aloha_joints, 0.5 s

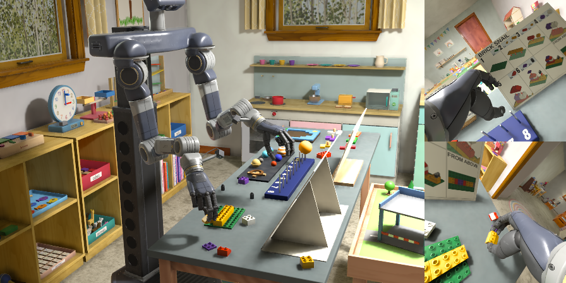R joints -33 14 56 95 -18 -58 13, 510 -352 809, 13 -4 -99, 80 -59 13, 26, tips 15 27 124, 24 68 126, 6 69 125, -10 43 56, -22 42 51. L joints 9 17 -41 100 -20 -60 41, 555 42 909, 39 -10 -91, -92 -4 -39, 50, tips 15 -14 124, 24 -79 126, 6 -79 125, -10 -41 66, -21 -39 60. Torso joints 590. Base. Camera 1348 -1513 1444, -56 79 -27, 82 57 -3
[0.149, 0.296, -0.707, 1.748, -0.342, -1.052, 0.711, 0.52, 0.015, -0.014, 0.124, 0.024, -0.079, 0.126, 0.006, -0.079, 0.125, -0.010, -0.041, 0.066, -0.021, -0.039, 0.060, -0.572, 0.239, 0.982, 1.659, -0.314, -1.019, 0.225, 0.27, 0.015, 0.027, 0.124, 0.024, 0.068, 0.126, 0.006, 0.069, 0.125, -0.010, 0.043, 0.056, -0.022, 0.042, 0.051, 0.590, 0.000, 0.000, 0.000]

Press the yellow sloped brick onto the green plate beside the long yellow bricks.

[0.159, 0.294, -0.703, 1.749, -0.326, -1.045, 0.696, 0.52, 0.015, -0.014, 0.124, 0.024, -0.079, 0.126, 0.006, -0.079, 0.125, -0.010, -0.041, 0.066, -0.021, -0.039, 0.059, -0.705, 0.204, 1.002, 1.694, -0.695, -1.080, 0.741, 0.12, 0.018, 0.048, 0.118, 0.022, 0.056, 0.123, 0.006, 0.061, 0.123, -0.011, 0.043, 0.056, -0.021, 0.042, 0.051, 0.590, 0.000, 0.000, 0.000]
